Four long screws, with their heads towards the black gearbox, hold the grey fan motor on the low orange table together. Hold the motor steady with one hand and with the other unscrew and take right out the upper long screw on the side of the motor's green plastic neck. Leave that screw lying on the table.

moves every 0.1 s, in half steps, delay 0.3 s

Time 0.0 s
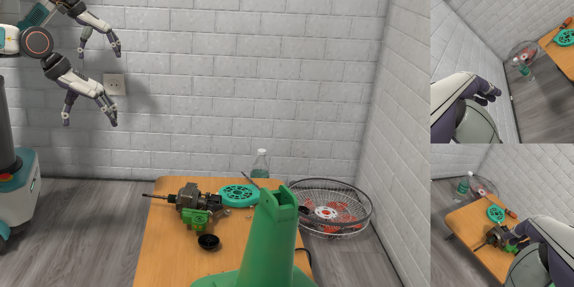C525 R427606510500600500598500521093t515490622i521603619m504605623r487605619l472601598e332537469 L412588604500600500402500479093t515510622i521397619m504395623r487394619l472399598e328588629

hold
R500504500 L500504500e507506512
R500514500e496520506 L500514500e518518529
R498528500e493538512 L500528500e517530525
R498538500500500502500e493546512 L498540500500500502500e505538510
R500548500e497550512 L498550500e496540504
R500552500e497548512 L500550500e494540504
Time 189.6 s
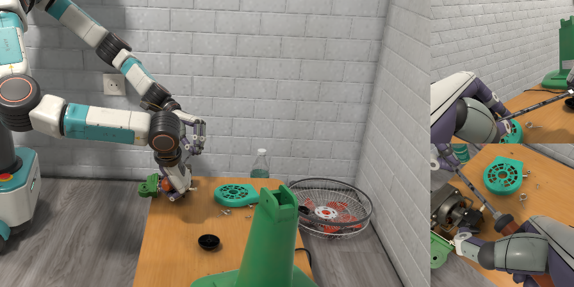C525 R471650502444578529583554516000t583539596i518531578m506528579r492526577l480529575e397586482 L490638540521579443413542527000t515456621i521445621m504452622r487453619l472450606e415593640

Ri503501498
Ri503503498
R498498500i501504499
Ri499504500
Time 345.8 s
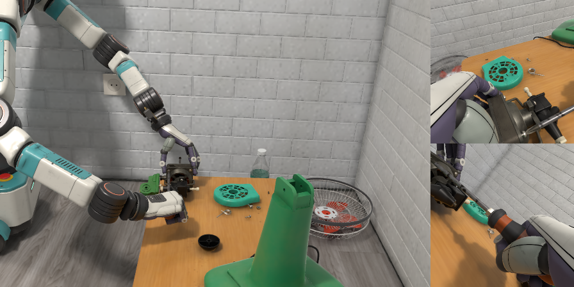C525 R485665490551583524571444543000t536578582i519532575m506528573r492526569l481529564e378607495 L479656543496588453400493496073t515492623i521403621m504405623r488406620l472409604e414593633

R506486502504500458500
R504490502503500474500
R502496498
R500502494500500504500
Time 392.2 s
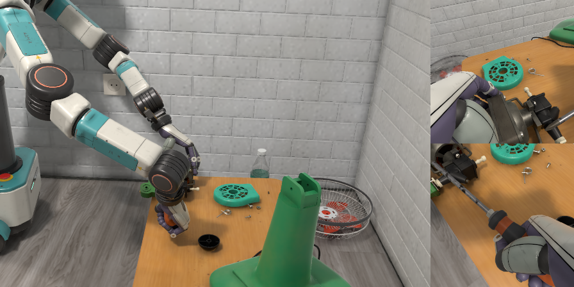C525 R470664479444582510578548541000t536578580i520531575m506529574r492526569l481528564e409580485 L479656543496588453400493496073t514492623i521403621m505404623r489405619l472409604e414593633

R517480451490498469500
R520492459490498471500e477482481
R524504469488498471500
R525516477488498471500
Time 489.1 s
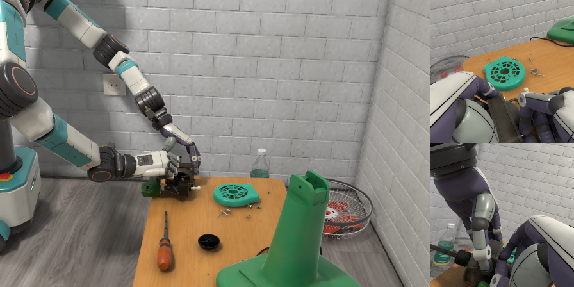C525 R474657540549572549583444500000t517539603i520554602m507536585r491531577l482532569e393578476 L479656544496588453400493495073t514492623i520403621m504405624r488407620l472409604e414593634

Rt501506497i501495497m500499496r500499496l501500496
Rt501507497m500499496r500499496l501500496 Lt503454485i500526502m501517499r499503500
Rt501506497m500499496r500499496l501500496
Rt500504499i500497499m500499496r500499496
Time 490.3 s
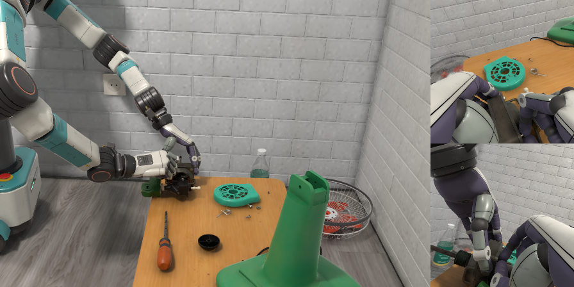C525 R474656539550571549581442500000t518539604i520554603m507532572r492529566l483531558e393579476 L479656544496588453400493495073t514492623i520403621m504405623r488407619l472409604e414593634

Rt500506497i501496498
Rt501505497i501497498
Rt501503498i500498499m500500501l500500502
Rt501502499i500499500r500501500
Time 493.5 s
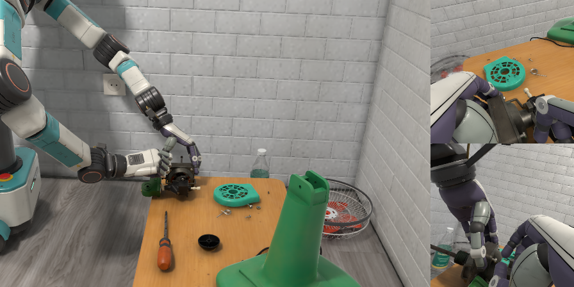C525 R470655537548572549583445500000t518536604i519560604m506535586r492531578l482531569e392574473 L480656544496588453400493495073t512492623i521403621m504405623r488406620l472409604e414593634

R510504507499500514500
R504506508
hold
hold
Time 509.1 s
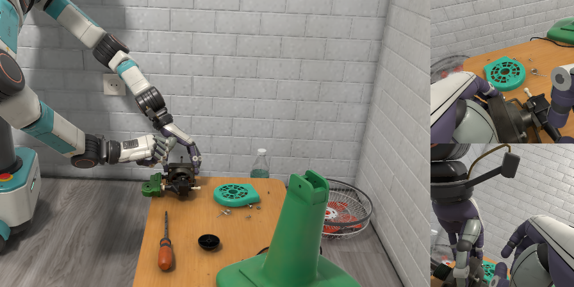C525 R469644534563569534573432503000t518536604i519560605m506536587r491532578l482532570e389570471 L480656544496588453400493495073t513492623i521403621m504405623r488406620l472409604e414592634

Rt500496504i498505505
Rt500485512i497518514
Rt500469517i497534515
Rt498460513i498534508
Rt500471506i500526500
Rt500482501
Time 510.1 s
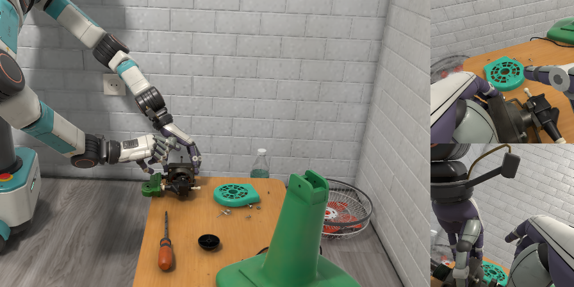C525 R469644534563569534573432503063t517492622i516603619m506536587r491532578l482532570e389570471 L480656544496588453400493495073t513492623i521403621m504405623r488406620l472409604e414592634

R500500500t499509500i499493502
Rt500510500i500491503
Rt500510499i500490502
Rt500511500i500490502
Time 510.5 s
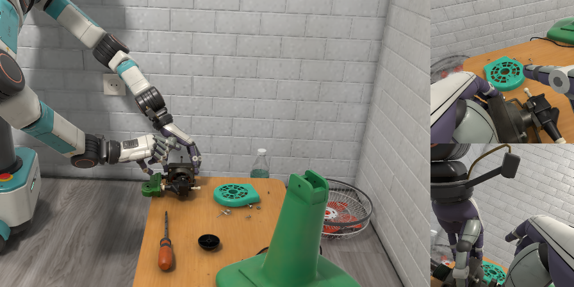C525 R469644534563569534573432503061t515493622i516602619m506536587r491532578l482532570e389570471 L480656544496588453400493495073t513492623i521403621m504405623r488406620l472409604e414592634

Rt500511500i500490502
Rt500509500i500492501
Rt500506500i500491501
Rt500504500i500491500
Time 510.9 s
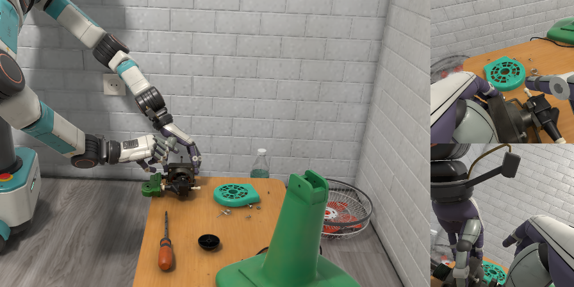C525 R469644534563569534573432503043t515505622i515590622m506536587r491532578l482532570e389570471 L480656544496588453400493495073t513492623i521403621m504405623r488406620l472409604e414592634

Rt500504500i500490500
Rt500505500
Rt500507500i500493500
Rt500507500i500494500
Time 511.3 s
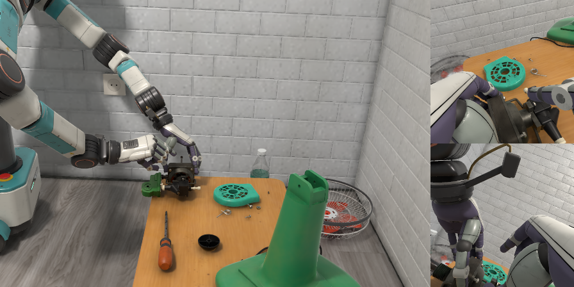C525 R469644534563569534573432503027t515515622i516577623m506536587r491532578l482532570e389570471 L480656544496588453400493495073t513492623i521403621m504405623r488406620l472409604e414592634

Rt500507500i500494500
Rt500508500i500494499
Rt499509500i500495500
Rt500503498i500495499m500500499
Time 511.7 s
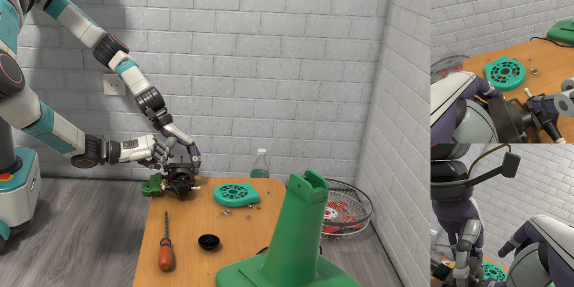C525 R469644534563569534573432503016t515522622i516569623m506536587r491532578l482532570e389570471 L480656544496588453400493495073t513492623i521403621m504405623r488406620l472409604e414592634

Rt500501500i500503501m499500500
Rt500502500i500501500m499500500
hold
Rt500503500i500498500
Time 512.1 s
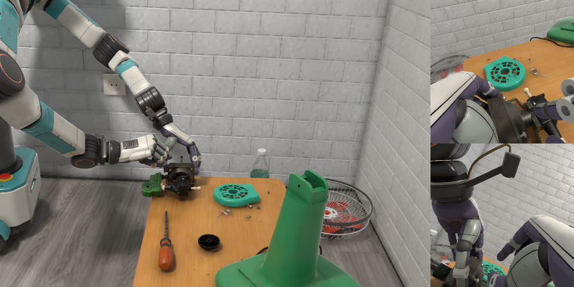C525 R469644534563569534573432503004t515530621i516562622m506536587r491532578l482532570e389570471 L480656544496588453400493495073t513492623i521403621m504405623r488406620l472409604e414592634

Ri499500500m501500500
Ri499500500
Rt500502500i500499500
Rt501509498i501493499m500499498r500499498l501500499
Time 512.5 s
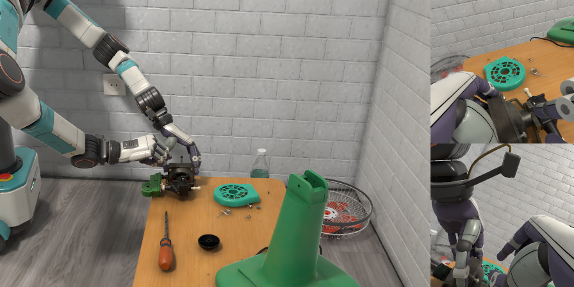C525 R469644534563569534573432503003t515532622i516563622m506536587r491532578l482532570e389570471 L480656544496588453400493495073t513492623i521403621m504405623r488406620l472409604e414592634

Rt499500500i500499500m499500500r500499500l501500501
R500500500t500498500
Rm500500501
R502502500l500500501
R502504502r500500499
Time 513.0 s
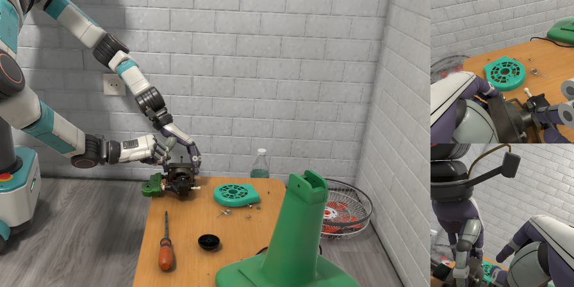C525 R469644534563569534573432503000t515535621i516561622m506536586r491531578l482532570e389570471 L480656544496588453400493495073t513492623i521403621m504405623r488406620l472409604e414592634

R500504502
R500504502
R500504502
R502504502
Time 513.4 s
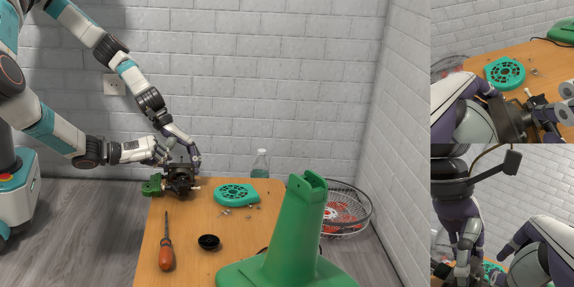C525 R469645535563569534573432503001t515533622i516562622m506536587r491531578l482532570e389571471 L480656544496588453400493495073t513492623i521403621m504405623r488406620l472409604e414592634

R502506502
R502506502
R500506502
R500506504
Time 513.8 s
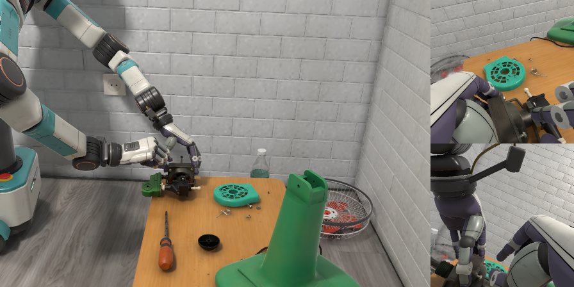C525 R469646535563569534573432503001t515533622i516562622m506536587r491531578l482532570e389572472 L480656544496588453400493495073t513492623i521403621m504405623r488406620l472409604e414592634

R502508504
R502508502
R502508502
R502508504
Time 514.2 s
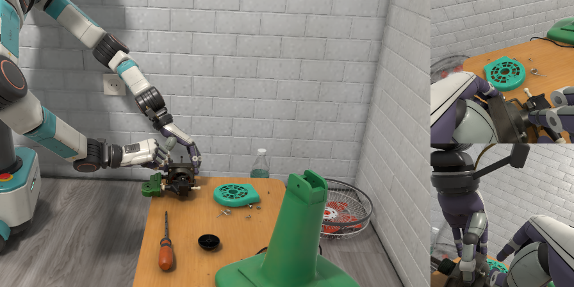C525 R470648536563569534573432503001t515533622i516562622m506536587r491531578l482532570e389573472 L480656544496588453400493495073t513492623i521403621m504405623r488406620l472409604e414592634

R502508504
R502508502
R502508502
R500508502
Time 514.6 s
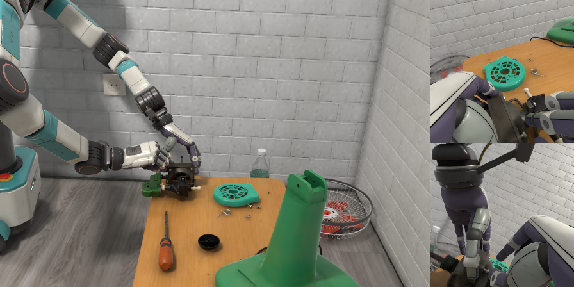C525 R470650536564569534573432503001t515533622i516562622m506536587r491531578l482532570e390576473 L480656544496588453400493495073t513492623i521403621m504405623r488406620l472409604e414592634

R500506502 Lt505454485i500525502r498506501
R500506502
R502504504
R502502502
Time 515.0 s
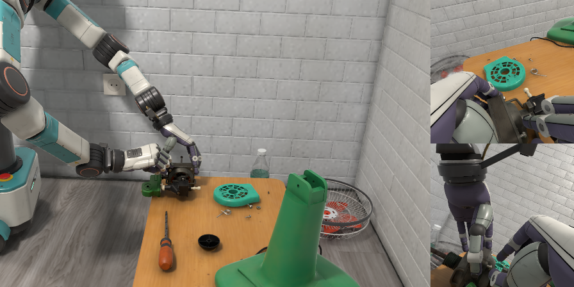C525 R471652537563569534573432503001t515533622i516562622m506536587r491531578l482532570e390577474 L480656544496588453400493495073t513492623i521403621m504405623r488406620l472409604e414592634

R500500500
R500500500
hold
hold
R500500502
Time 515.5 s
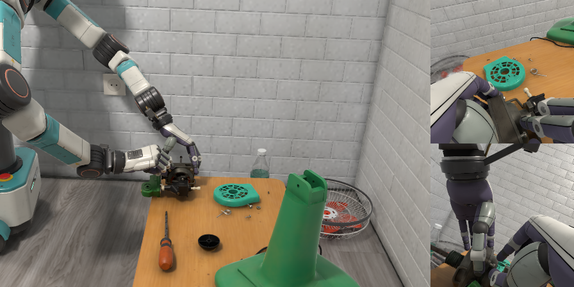C525 R471653537563569534573432503001t515533622i516562622m506536587r491531578l482532570e390579475 L480656544496588453400493495073t514492623i521403621m504405623r487406620l472409604e414592634

R502504504
R504504504 Lt503454485r500505500
R502502504
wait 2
Lr499507501
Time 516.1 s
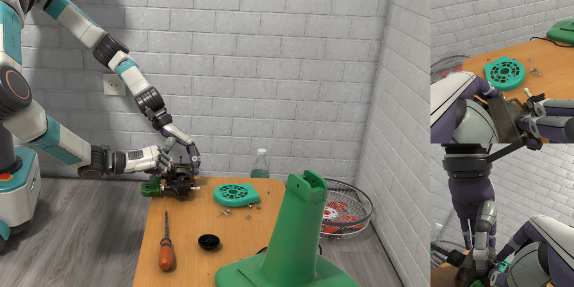C525 R471654538563569534573432503001t515533622i516562622m506536587r491531578l482532570e390580475 L479656544496588453400493495073t514492623i521403621m504405623r487406620l472409604e414593634

hold
Rt499501501i500498500
R502500500t500504500i501495499
Rt500505500
Rt500505500i501496499
Rt500504500
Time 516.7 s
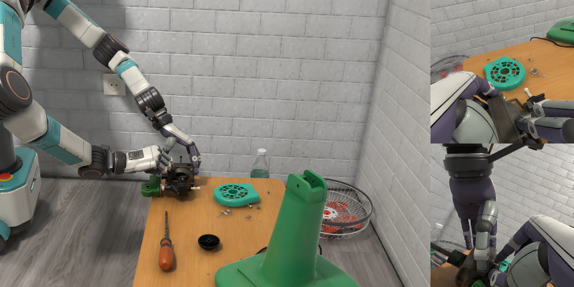C525 R471654538563569534573432503000t515534622i516561622m506536587r491531578l482532570e390580476 L480656544496588453400493495073t514492623i521403621m504405623r487406620l472409604e414592634

Rt500501499i499502500
Rt501507497i500496499m500500498r500500498l501500499
Rt502513494i502488497m500498496r500499496l501499496
Rt502517492i503484495m500498496r500499496l502499496
Rt502516493m500498496r500499496l502499496
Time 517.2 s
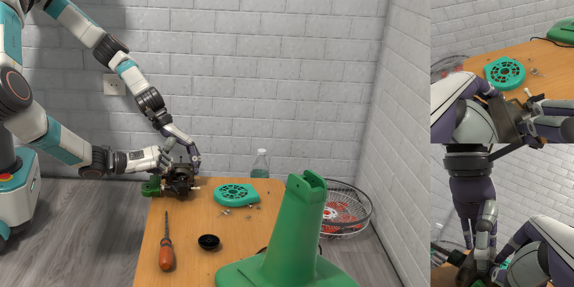C525 R472654538563569534573432503000t515538622i516558621m506536587r491531578l482532570e390580476 L480656544496588453400493495073t514492623i521403621m504405623r487406620l472409604e414592634

Rt502518493i502484494m501498496r500499496l502500496
Rm501498496r500499496l501500496
Rm500499496r500499496l501499496
Rm500499496r500499496l501499496
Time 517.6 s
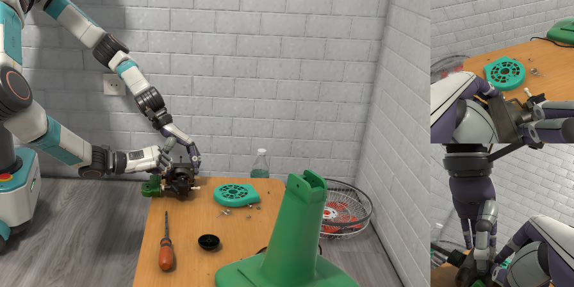C525 R472654538564569534573432503000t516540621i517555621m506534582r492530574l483531565e390580476 L480656544496588453400493495073t514492623i521403621m504405623r487406620l472409604e414592634

Rm500499496r500499496
Rm500499496r500499496
R502502498m500499496r500499496l500501499
R502502496m500499496r500500496l500501499
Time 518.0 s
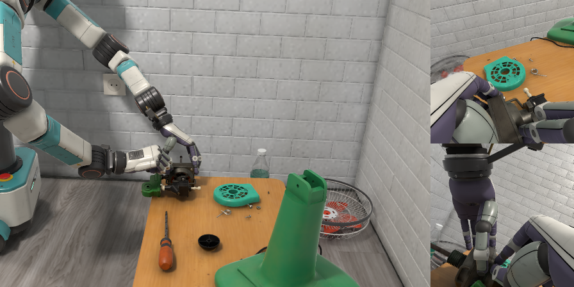C525 R472654538564569534573432503000t516540621i517555621m506534579r492529570l484530560e390580476 L480656544496588453400493495073t514492623i521403621m504405623r487406620l472409604e414592634

R502502494m501499496l500501499 Lt502454485r500506501
R502502494t502518492m501499496
Rt502515494m500499496r500500497
Rt502515494i502487495m500500496
Rr500501498
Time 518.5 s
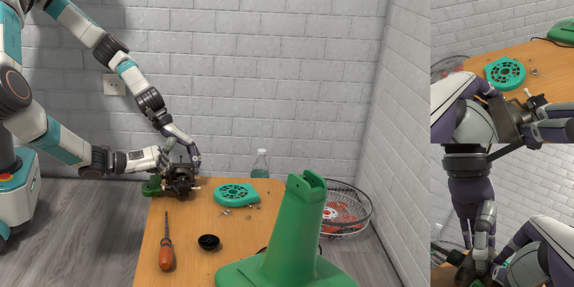C525 R472654537564569534573432503000t515543621i517553620m507533575r492528566l483531557e390580475 L480656544496588453400493495073t513492623i521403621m504405623r487406620l472409604e414592634

Rt503516493i503485494r500501498
Rt504518493i503485494
Rm500499499
Rt504512495i502491496m500500502r499500502l500500502
Rt503499499i500502501m500501509r499501506l500500505
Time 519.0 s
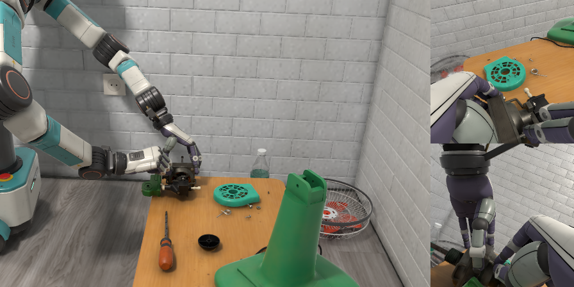C525 R472654537563569534573432503000t513543621i517551620m507533571r492529565l483531557e390580476 L480656544496588453400493495073t512492623i521403621m504405623r488405620l472409604e414592634

Rt502491500i498509502m500502513r500500509l499501512
Rt501490501i498509502m500502512r500502510l499501508
Ri498508502
Rm500502505r499502504l500501502
Ri500501500l500501504
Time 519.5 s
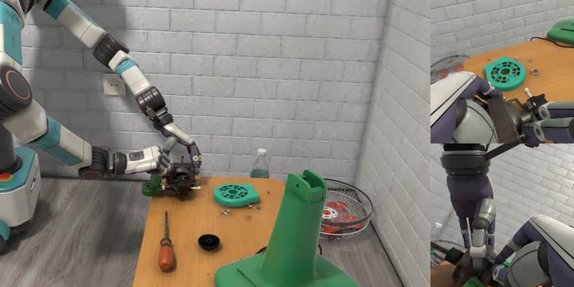C525 R472654537563569534573432503000t515539621i516557621m507534580r492529572l482531564e390580476 L480656544496588453400493495073t512492623i521403621m504405623r488405620l472409604e414592634

Rt501499500 Lt505455485m500519499r499506501
hold
hold
R500498500500500506500l500500501
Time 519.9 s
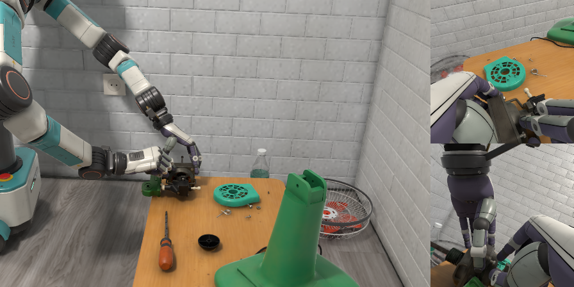C525 R472654537563569534573432503001t514534622i516563622m507537587r491531578l482532569e390580476 L480656544496588453400493495073t512492623i521403621m504405623r488405620l472409604e414592634

R500498502499500512500
R502496504499500514500
R502496504499500512500
R502498502500500508500
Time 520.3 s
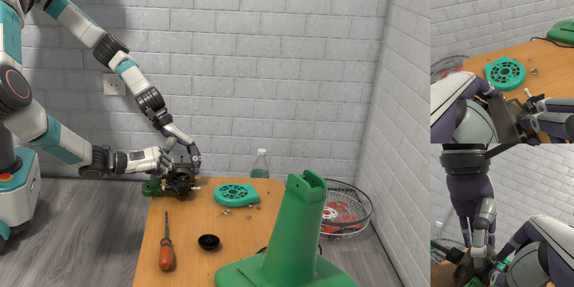C525 R472654537561571534575434503002t515533622i516563622m507537587r491532579l482532570e390579475 L480656544496588453400493495073t513492623i521403621m504405623r488405620l472409604e414592634

R500500500
hold
hold
hold
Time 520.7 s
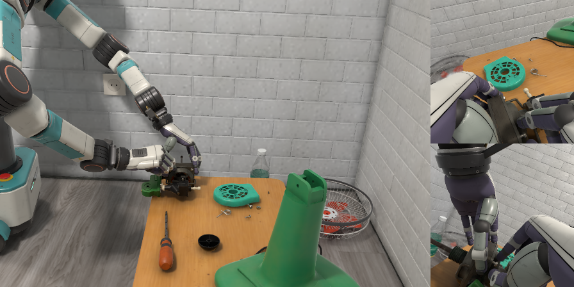C525 R472654538556576534580440503002t515533622i516563622m507537587r491532579l482532570e391577474 L480656544496588453400493495073t513492623i521403621m504405623r488406620l472409604e414592634

hold
hold
R500498500
hold
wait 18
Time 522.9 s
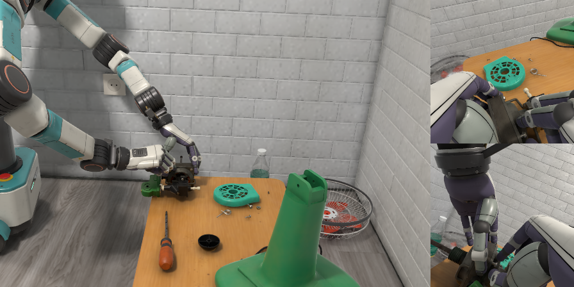C525 R472654538556576534580440503002t515533622i516563622m507537587r491532579l482532570e391577474 L479656544496588453400493495073t513492623i521403621m504405623r488406620l472409604e414592634

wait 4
R500500502t500502500i499504501
Rt500505500i500501500
R500498502
Rt500505500i500498500 Li499525502m502519499r499505500
Rt500505500i500501500
Rt500500499i500501500
Rt500499499i500498500
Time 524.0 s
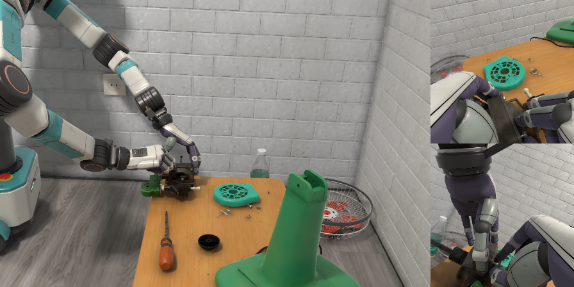C525 R472654538556576534580440503000t515537622i516564622m507537587r491532579l482532570e391577474 L479656544496588453400493495073t513492623i521403621m504405623r488406620l472409604e414592634

R500498500500500498500i500498500 Lr499506501
R498500500501500486500i500499500
R496502500501500476500i500498500
R496504500500500470500i501496499
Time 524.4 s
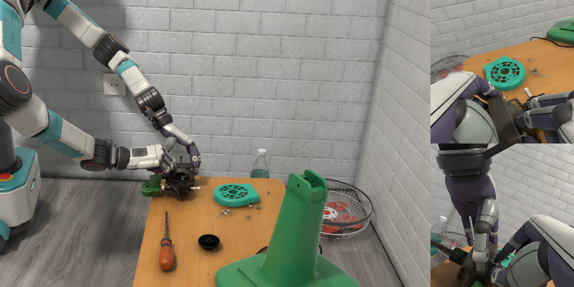C525 R472654538556576534580440503000t515537622i516563622m507537587r491532579l482532570e391577474 L480656544496588453400493495073t513492623i521403621m505405623r487406620l472409604e414592634

R496504500500500470500t500499500i501495499
R496504500502500470500e501534522
R498502500502500470500i499504501
R498504500502500470500i499504501
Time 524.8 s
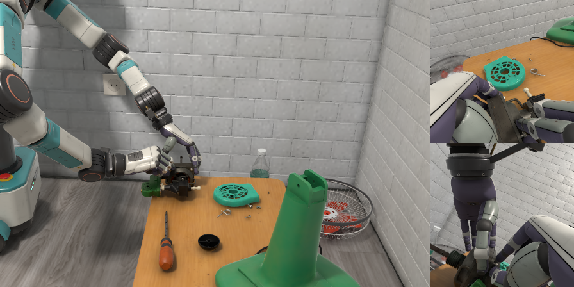C525 R472654538569564534567426503000t515536622i516560622m507537587r491532579l482532570e389582477 L480656544496588453400493495073t513492623i521403621m505405623r487406620l472409604e414592634

R500506500502500470500i500499500
R500504500502500470500
R502504500501502472500i501496499
R504502502501502482500i501496499
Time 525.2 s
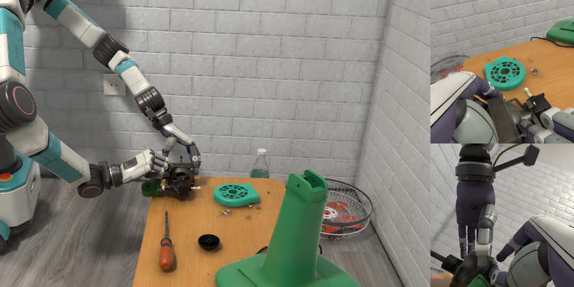C525 R471654538582544535547412502000t515535622i516561622m507537587r491532579l482532570e389592483 L480656544496588453400493495073t513492623i520403621m505405623r487406620l472409604e414592634

hold
Ri500499500
R502500500500500500500
Ri500499500
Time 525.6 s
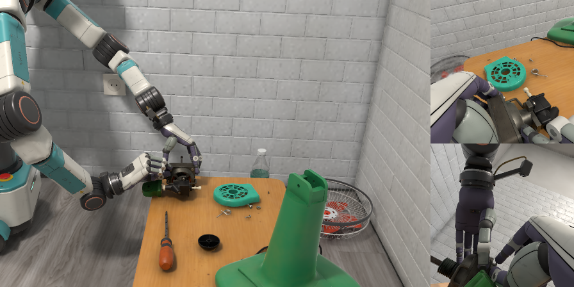C525 R471654538588533535534406501000t515536621i517557621m507537587r491532579l482532570e389597488 L480656544496588453400493495073t513492623i520403621m505405623r487406620l472409604e414592634

Ri500496499
Rt500502500i500498500m500499499
R500500500t501507498i501493498m500499497r500499497l501500499
R494498500m500498496r500499496l501499497
R488496497t501507498i501493498m500498496
R486494495t500507498i501494498m500498496r501499496l501500497
R490494497t500509498i501493498m500499496r500499496l501500498
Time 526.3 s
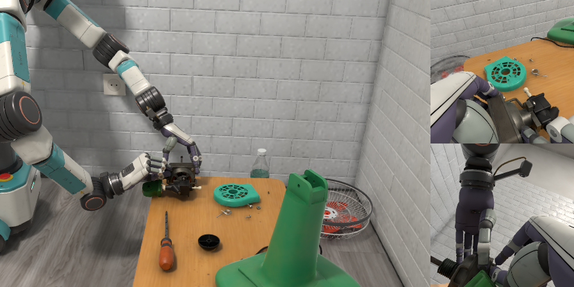C525 R471654538588532535534406501000t515538621i517554621m507536586r491531578l482532570e389597488 L480656544496588453400493495073t513492623i520403621m505405623r487406620l472409604e414592634

Rt501510497i502492497m500499496r500499496l501500498
Rt501512496i502491496m500499496r500499496l501500498
Rt502514495i502490496m500498496
Ri501489495m500499497l501500499
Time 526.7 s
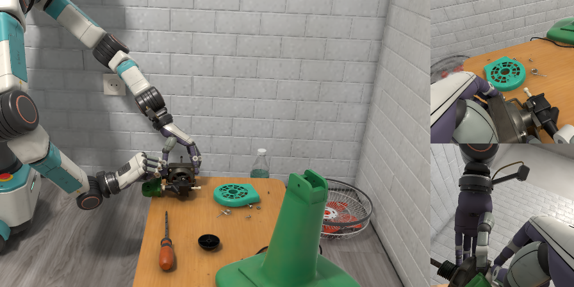C525 R469653538588533535534406501000t515540621i518550619m506535583r492530574l483532566e388596486 L480656544496588453400493495073t513492623i520403621m505405623r487406620l472409604e414592634

R502496500500500508500t501510496i500492497m500499499r500500499l501500501
R504490500499500516500t500500499i498501500m500501503r500501503l500500504
R508486500499500524500t500492500i498511502m500501506r500500504l500501506
R510486501498500530500t500491501i498512503m500501506r500501504l499501506
R510484501498500532500m500501505r499501503l499501505
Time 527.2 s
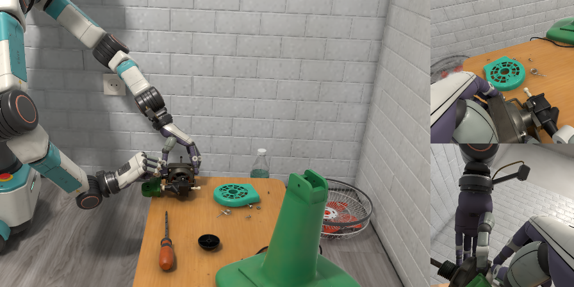C525 R469653538586536535538408502000t515541621i518551620m506534580r492529571l483531563e388593484 L480656544496588453400493495073t513492623i520403621m505405623r487406620l472409604e414592634

R508484502498500532500l500501502e512450471 Lt502455485i500525502m500519499r500506501
R508486502499500528500t500499500i500501500m500501501l500501502
R506488502499500524500t500501500i500499500
R504492500501500514500
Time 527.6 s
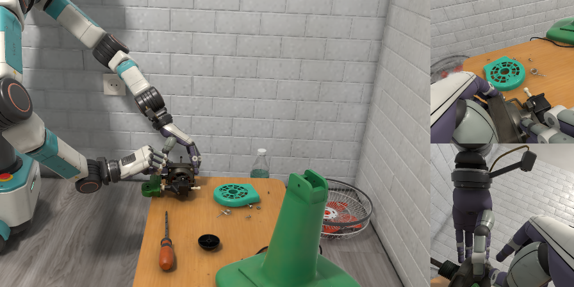C525 R470651538578553534555417502001t515533622i516562622m506535586r492530577l482532569e388586479 L480656544496588453400493495073t513492623i520403621m505405623r487406620l472409604e414592634

hold
R500500500500500502500
hold
hold
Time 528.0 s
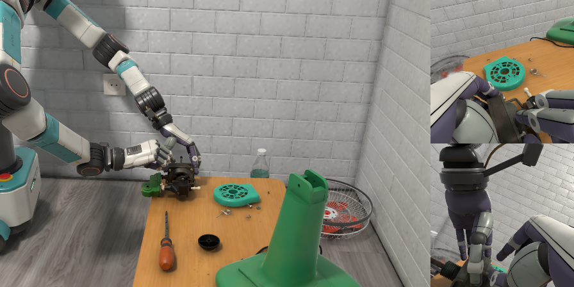C525 R471649538567566534569428503002t515533622i516563622m506536587r491531578l481532570e390578475 L480656544496588453400493495073t513492623i521403621m504405623r488406620l472409604e414592634

R502502498
R506504498
R506504498
R504504500
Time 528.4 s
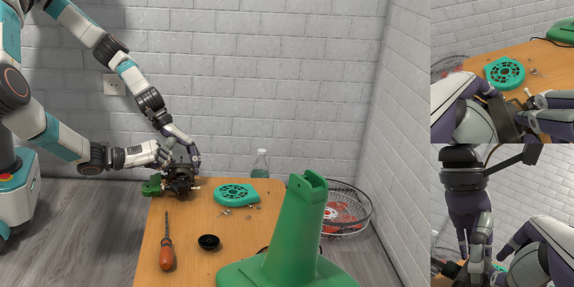C525 R471649538567566534570428503001t515533622i516562622m506536587r491531578l481532570e390578475 L480656544496588453400493495073t513492623i521403621m504405623r488406620l472409604e414592634

R502504500
R502504500
R500504500
R500504500t499499500
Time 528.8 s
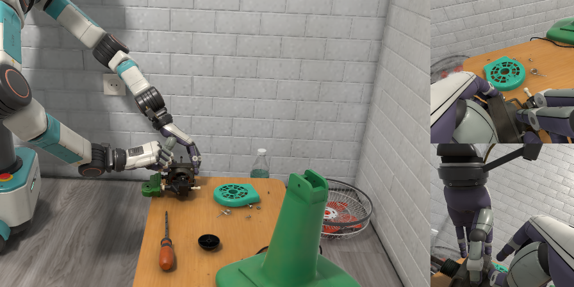C525 R472650538567566534570428503001t515533622i516562622m506536587r491531578l481532570e390579475 L480656544496588453400493495073t513492623i521403621m504405623r488406620l472409604e414592634

R500506500
R502506502
R502504502
R502502500
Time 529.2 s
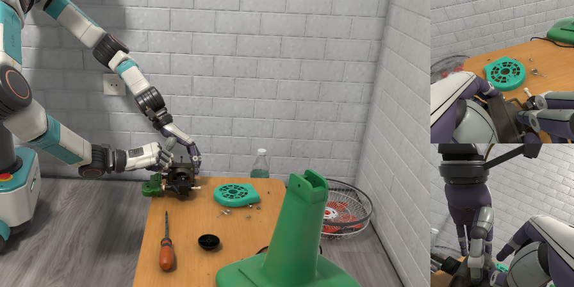C525 R472651538567566534570428503001t515534622i516562622m506536587r491531578l481532570e390580475 L480656544496588453400493495073t513492623i521403621m504405623r488406620l472409604e414592634

hold
hold
R500500500
Rt501501500
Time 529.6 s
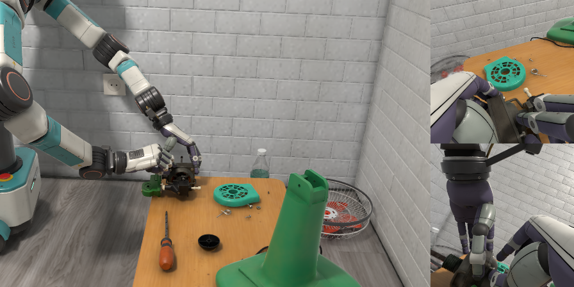C525 R473652538567566534570428503002t514532622i516562622m506536587r491531578l481532570e390581476 L480656544496588453400493495073t513492623i521403621m504405623r488406620l472409604e414592634

hold
R494498500
R486498497
R480494497
R478492497
R486494499
